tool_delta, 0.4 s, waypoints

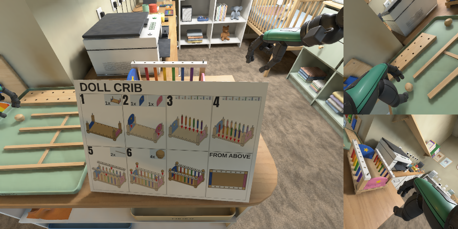R 264 258 475, -17 96 24, -54 -29 79, 34, tips 15 22 124, 24 71 125, 6 71 125, -10 40 66, -21 39 60. L -626 386 432, -2 100 1, -14 1 -99, 38, tips 15 -20 124, 24 -73 125, 6 -73 125, -10 -40 66, -22 -40 59. Base. Head 11 34. Camera 456, -3 71 70, 100 4 0

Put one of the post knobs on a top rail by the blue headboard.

R500500500500500500499t500500500i500500500r500499500l500500500 L503498500500500500499t500500500i501500501m500501500r500500500l501500501 B500500500
